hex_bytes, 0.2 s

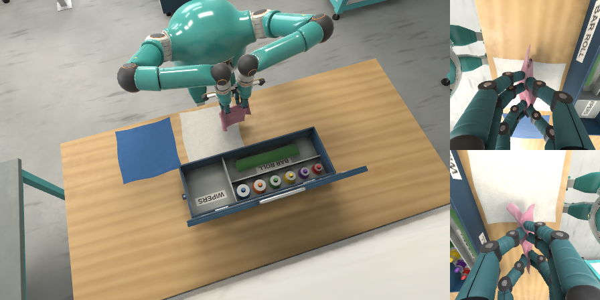R -17 1015 618, 5 100 5, -27 -4 96, 0, tips 0 -7 147, 12 6 147, -12 7 149. L 47 1015 642, -7 100 0, 26 2 -96, 0, tips 0 10 146, 12 -8 147, -12 -5 148. Base. Camera 1180, -2 92 39, 100 2 0

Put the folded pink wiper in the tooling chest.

800800800800800800FFF800800800800800800800800800800800800800800800FFF8008008008008008008008008008BC6497FF
